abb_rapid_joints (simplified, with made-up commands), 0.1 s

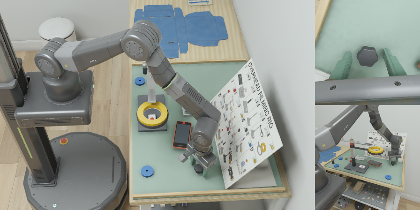R joints 27 67 60 0 53 -64, 594 -351 33, 0 0 -100, -60 80 0, 57. Torso joints 483. Base. Camera 411 -1125 1285, 2 66 -75, 100 -4 -1
MoveAbsJ [27.5,67.4,59.7,0.1,53.0,-64.2], v10, fine, tool0;
g_MoveTo 56.9;
Set_torso [483.3];
Set_base [0.0,0.0,0.0];

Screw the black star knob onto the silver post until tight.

MoveAbsJ [27.5,67.4,59.6,0.2,53.1,-64.2], v10, fine, tool0;
g_MoveTo 16.9;
Set_base [0.0,-0.1,0.0];
